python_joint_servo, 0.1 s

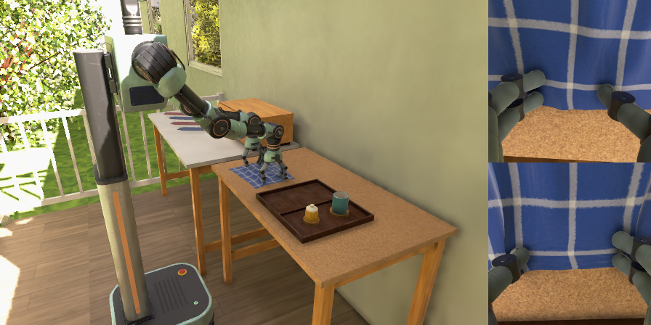R joints 36 -14 42 -11 -78 10, 576 -102 17, 1 0 -100, 100 0 1, 79, tips 0 -48 146, 12 48 146, -12 50 146. L joints 36 -13 40 -11 -77 10, 580 103 16, 1 0 -100, -100 0 -1, 50, tips 0 35 145, 12 -31 146, -12 -33 146. Torso joints 830. Base. Camera -135 -1265 677, 40 83 -39, 90 -44 -2
right.servo_j([0.624, -0.238, 0.727, -0.199, -1.361, 0.181])
right.gripper.move(0.079)
right.move_thumb(0.000, -0.048, 0.146)
right.move_index(0.012, 0.048, 0.146)
right.move_middle(-0.012, 0.050, 0.146)
left.servo_j([0.636, -0.234, 0.706, -0.192, -1.348, 0.178])
left.gripper.move(0.050)
left.move_thumb(0.000, 0.035, 0.145)
left.move_index(0.012, -0.031, 0.146)
left.move_middle(-0.012, -0.033, 0.146)
torso.move(0.830)
base.move(0.000, 0.000, 0.000)

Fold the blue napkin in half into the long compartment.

right.servo_j([0.617, -0.239, 0.750, -0.200, -1.380, 0.178])
right.gripper.move(0.077)
right.move_thumb(0.000, -0.046, 0.146)
right.move_index(0.012, 0.047, 0.146)
right.move_middle(-0.012, 0.046, 0.147)
left.servo_j([0.621, -0.236, 0.734, -0.195, -1.359, 0.176])
left.gripper.move(0.051)
left.move_thumb(0.000, 0.034, 0.145)
left.move_index(0.012, -0.033, 0.147)
left.move_middle(-0.012, -0.033, 0.147)
